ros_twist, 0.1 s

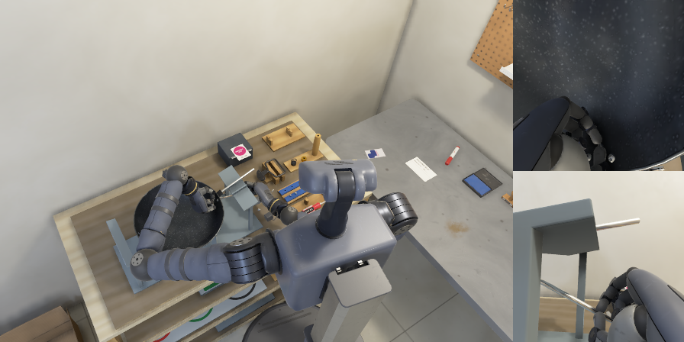R 519 92 92, 51 67 -54, 78 -9 62, 0, tips 18 42 105, 19 56 107, 7 45 63, -11 43 56, -22 42 51. L 472 211 168, 20 -83 -53, 58 -33 75, 0, tips 18 -35 107, 19 -54 108, 7 -44 66, -9 -41 58, -21 -40 53. Base. Camera -417 386 1478, 58 -22 -78, -33 -94 2

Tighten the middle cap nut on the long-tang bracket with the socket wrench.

right_twist: {linear: {x: 0.000, y: 0.000, z: 0.000}, angular: {x: 0.00, y: 0.00, z: 0.00}}
right_gripper: {position: 0.000}
right_thumb: {thumb_x: 0.000, thumb_y: 0.000, thumb_z: 0.000}
right_index: {index_x: 0.000, index_y: 0.000, index_z: 0.000}
right_middle: {middle_x: 0.000, middle_y: 0.000, middle_z: 0.000}
right_ring: {ring_x: 0.000, ring_y: 0.000, ring_z: 0.000}
right_little: {little_x: 0.000, little_y: 0.000, little_z: 0.000}
left_twist: {linear: {x: 0.000, y: 0.000, z: 0.000}, angular: {x: 0.00, y: 0.00, z: 0.00}}
left_gripper: {position: 0.000}
left_thumb: {thumb_x: 0.000, thumb_y: 0.000, thumb_z: 0.000}
left_index: {index_x: 0.000, index_y: 0.000, index_z: 0.000}
left_middle: {middle_x: 0.000, middle_y: 0.000, middle_z: 0.000}
left_ring: {ring_x: -0.010, ring_y: -0.007, ring_z: -0.004}
left_little: {little_x: 0.000, little_y: 0.000, little_z: 0.000}
cmd_vel: {linear: {x: 0.000, y: 0.000}, angular: {z: 0.00}}
